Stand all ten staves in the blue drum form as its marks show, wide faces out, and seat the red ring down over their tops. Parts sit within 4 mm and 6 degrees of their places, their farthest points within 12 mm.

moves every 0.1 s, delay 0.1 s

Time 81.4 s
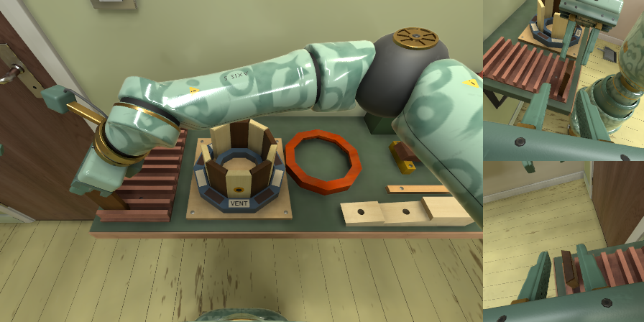C554 R432580301425566500500501600034e546536306 L405569302583554511513500401034e363542224 E500554

hold
R499505500
R498513500
R498519499
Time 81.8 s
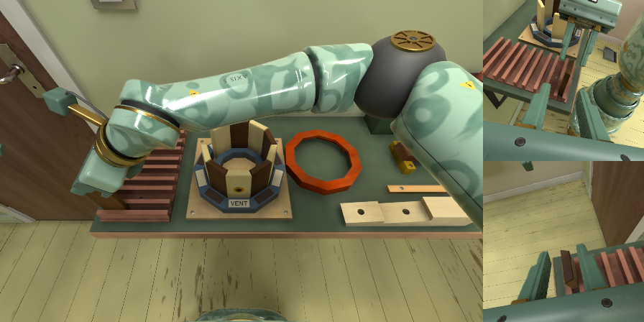C554 R432582301425566500500500600034e545537306 L405569302583554511513500401034e363542224 E500554

R498520499
R498515499
hold
hold
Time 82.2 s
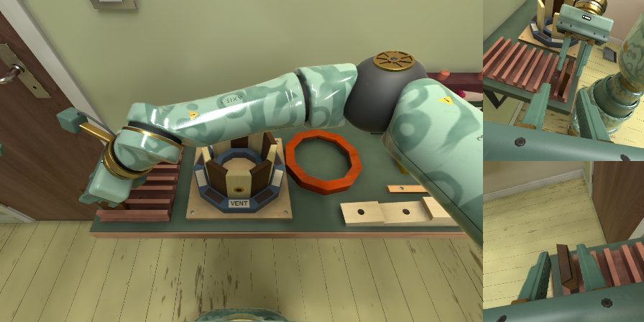C554 R431590301425566500500500600034e544542306 L405569302583554511513500401034e363542223 E500554

hold
R500500500500500500466
hold
hold
hold
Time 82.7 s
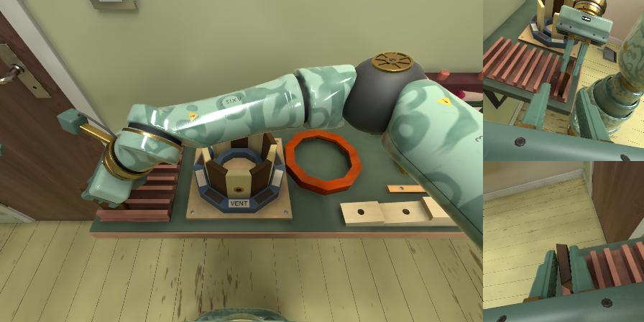C554 R431590301425566500500500600012e544542306 L405569302583554511513500401034e363542224 E500554

hold
hold
R501488500
R501478501500502500500
R506474508500509500500
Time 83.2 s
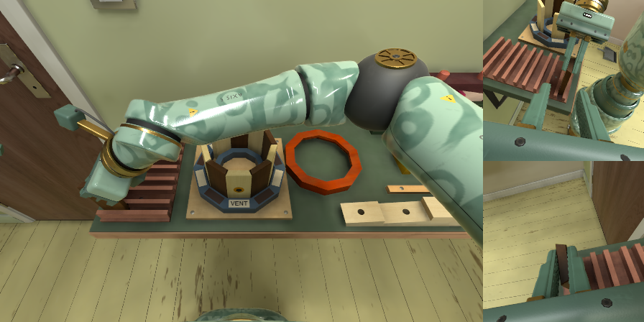C554 R431586301425566500501500600012e544541306 L405569302583554511513500401034e363542223 E500554

R511475517500517500500
R515483522500523500500
R516491525500526500500
R517496526500527500500e501491500
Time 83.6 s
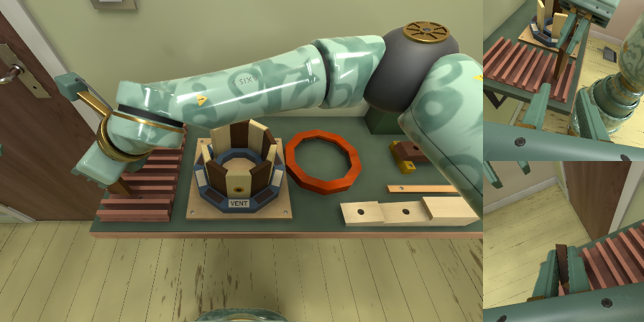C554 R436578308427566520527501596012e547535307 L405569302583554511513500401034e362542224 E500554

R518496526500528500500e497487499
R519496525501528500500e496488499
R521497524501528499500
R522498523500528499500e492485497
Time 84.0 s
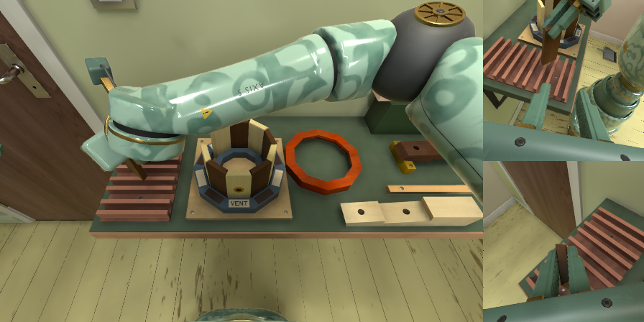C554 R444576319441565548563501577012e547530307 L405568301583554511513500401034e363542224 E500554

R523498521500527500500e488474494
R524499519500527499500e485467491
R526500517500528499500e483472490
R528501514500528499500
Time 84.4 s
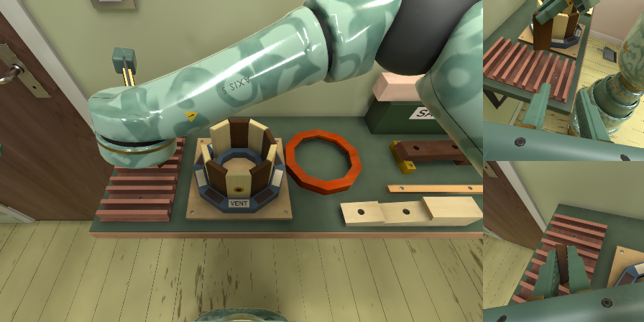C554 R454576328465566567589501546012e543521304 L405569302583554511513500401034e363543224 E500554

R530502512500528499500
R531503509500527499500
R531503507500527499500
R530504503500527499500
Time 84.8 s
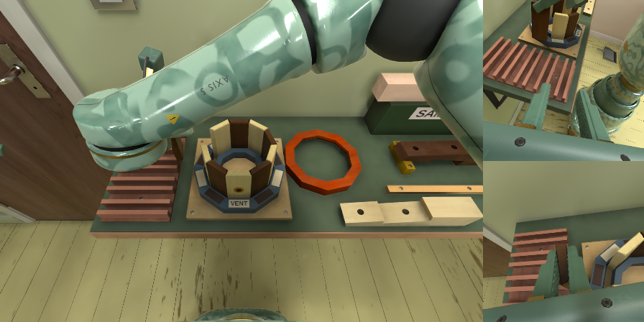C554 R467577333495566575600501507012e538516302 L405569302583554511513500401034e363542224 E500554

R529505501500526499500
R524504500500521500500
R517503499500514500500
R509502499500507499500
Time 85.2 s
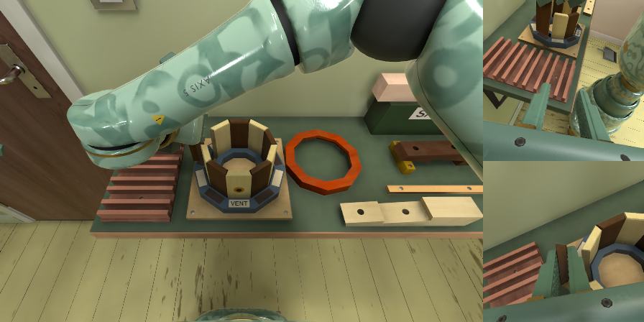C554 R478579334520566573596501473012e534515300 L405569302583554511513500401034e363542224 E500554

hold
R500499499499501500500
hold
R500500500500500500500
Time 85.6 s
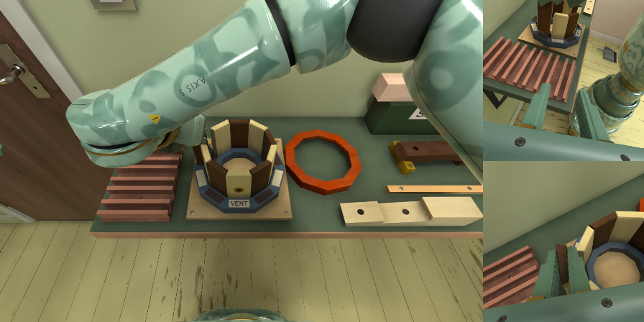C554 R479579334524566571595500468012e533515300 L405569302583554511513500401034e363542224 E500554

R501501500
R506504498
R512507497500500501500
R512509497
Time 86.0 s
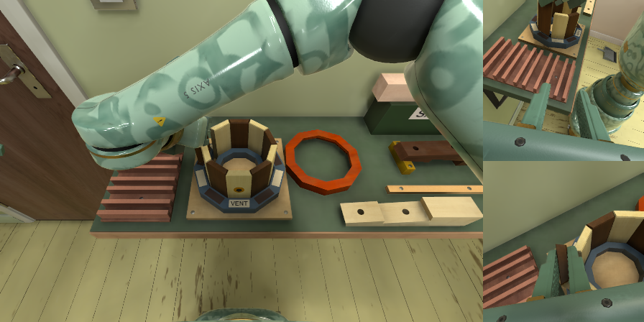C554 R481581334524566572595500469012e533515300 L405569302583554511513500401034e363542224 E500554

R510510497
R505511498
R502512499
R501513499
